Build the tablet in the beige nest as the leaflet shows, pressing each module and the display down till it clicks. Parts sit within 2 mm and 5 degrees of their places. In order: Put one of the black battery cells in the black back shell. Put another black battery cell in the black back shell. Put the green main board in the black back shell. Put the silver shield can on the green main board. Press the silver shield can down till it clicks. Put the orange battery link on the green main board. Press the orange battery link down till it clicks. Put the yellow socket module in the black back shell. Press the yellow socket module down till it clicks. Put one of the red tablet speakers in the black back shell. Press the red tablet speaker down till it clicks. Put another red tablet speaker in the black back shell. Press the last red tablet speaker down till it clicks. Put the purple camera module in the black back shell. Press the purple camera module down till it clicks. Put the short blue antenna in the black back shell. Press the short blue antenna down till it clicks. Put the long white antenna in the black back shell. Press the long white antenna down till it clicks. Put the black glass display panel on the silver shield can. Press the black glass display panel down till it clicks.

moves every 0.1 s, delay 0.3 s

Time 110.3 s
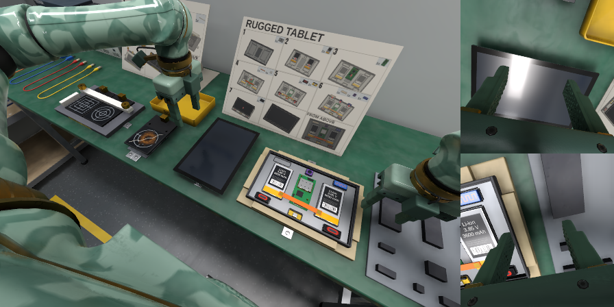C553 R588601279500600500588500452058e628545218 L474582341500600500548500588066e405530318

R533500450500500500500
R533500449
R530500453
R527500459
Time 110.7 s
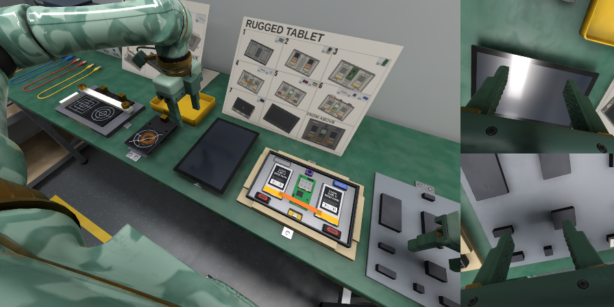C553 R604601254500600500588500452058e631541184 L474582341500600500548500588066e405530318

R520500470
R512500481
R505500491
hold
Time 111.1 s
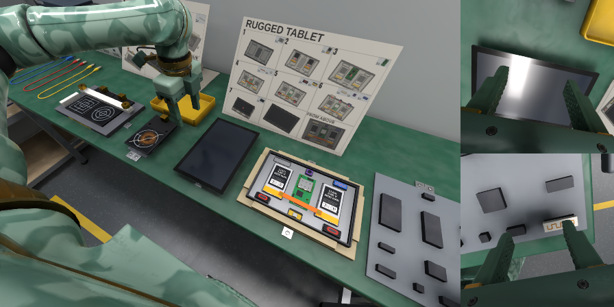C553 R617602235499600501588501452058e625536163 L474582341500600500548500588066e405530318

hold
R501504501
R502509502
R501512503500499499500
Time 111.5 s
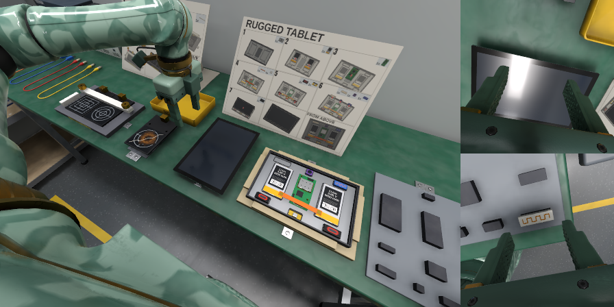C553 R619602232499600500588501452058e624535160 L474582341500600500548500588066e405530318

R501513503
R501512501
R500509500
R500506500
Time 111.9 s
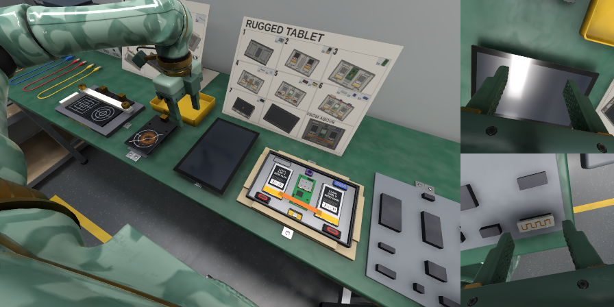C553 R619605233500600500588500452058e625536162 L474582341500600500548500588066e405530318

R500503500
hold
hold
R499500500500500500460
